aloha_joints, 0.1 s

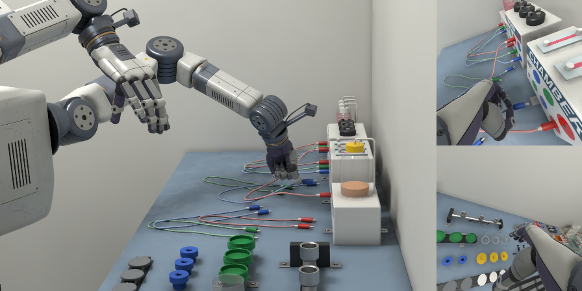R joints 124 8 -79 95 -92 101 -93, 444 76 345, 0 0 -100, 100 0 0, 96, tips 15 -12 123, 21 106 124, 4 106 125, -13 107 122, -28 104 102. L joints 16 108 -38 98 76 -71 143, 378 679 48, 38 1 -92, 60 -76 24, 0, tips 17 -36 107, 19 -52 108, 7 -44 66, -10 -42 59, -22 -41 54. Torso joints 625. Base. Camera 1346 -791 614, -62 74 -25, 77 63 -5
[0.273, 1.882, -0.663, 1.712, 1.322, -1.246, 2.502, 0.00, 0.017, -0.036, 0.107, 0.019, -0.052, 0.108, 0.007, -0.044, 0.066, -0.010, -0.042, 0.059, -0.022, -0.041, 0.054, 2.172, 0.135, -1.377, 1.661, -1.597, 1.762, -1.622, 1.00, 0.015, -0.012, 0.123, 0.021, 0.106, 0.124, 0.004, 0.106, 0.125, -0.013, 0.107, 0.122, -0.028, 0.104, 0.102, 0.625, 0.000, 0.000, 0.000]

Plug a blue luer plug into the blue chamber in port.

[0.253, 1.806, -0.622, 1.665, 1.280, -1.250, 2.488, 0.00, 0.018, -0.040, 0.105, 0.020, -0.049, 0.107, 0.007, -0.044, 0.067, -0.010, -0.042, 0.059, -0.021, -0.041, 0.053, 2.172, 0.135, -1.377, 1.663, -1.598, 1.761, -1.622, 1.00, 0.015, -0.012, 0.123, 0.021, 0.106, 0.124, 0.004, 0.106, 0.125, -0.013, 0.107, 0.122, -0.028, 0.104, 0.102, 0.625, 0.000, 0.000, 0.000]
